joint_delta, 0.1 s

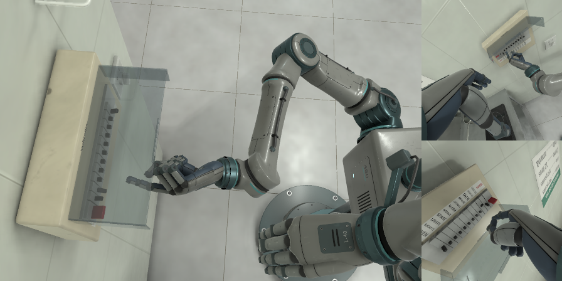R joints 121 24 88 95 -15 84 147, 640 -26 1455, 71 -60 37, 60 79 12, 0, tips 33 78 94, 29 110 116, 5 29 74, -8 26 69, -19 29 64. L joints 165 7 57 23 65 153 129, 405 155 1572, 0 0 -100, -100 0 0, 93, tips 15 10 122, 21 -103 119, 4 -105 123, -13 -106 119, -28 -102 98. Torso joints 832. Camera 546 214 2183, -2 -34 -94, -100 5 1

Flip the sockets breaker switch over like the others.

R484478493480489497514500t500500500i500500500m500500500r500500500l501500501 L500500500500500501500500
